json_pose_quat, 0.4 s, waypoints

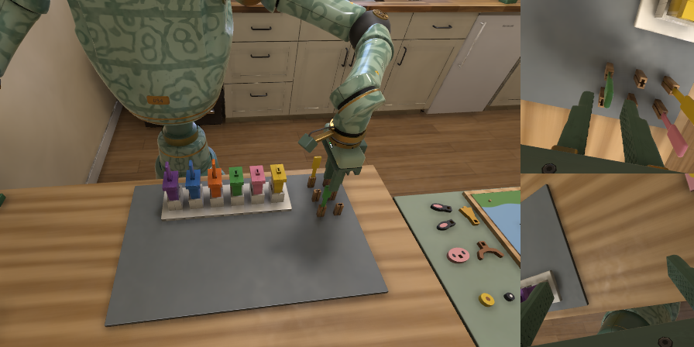R 427 -278 246, 30 37 -88, 0 -92 -39, 110. L 405 436 148, -1 0 -100, -99 -12 1, 27. Base. Camera 850 251 626, -69 4 -72, 1 100 4
{"right": {"position": [0.427, -0.278, 0.246], "rotation": [0.198, -0.969, 0.031, -0.147], "gripper": 0.110}, "left": {"position": [0.405, 0.436, 0.148], "rotation": [0.001, 0.749, -0.663, -0.004], "gripper": 0.027}, "base": [0.000, 0.000, 0.000]}

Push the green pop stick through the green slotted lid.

{"left": {"position": [0.404, 0.436, 0.111], "rotation": [0.007, 0.747, -0.664, -0.007]}}
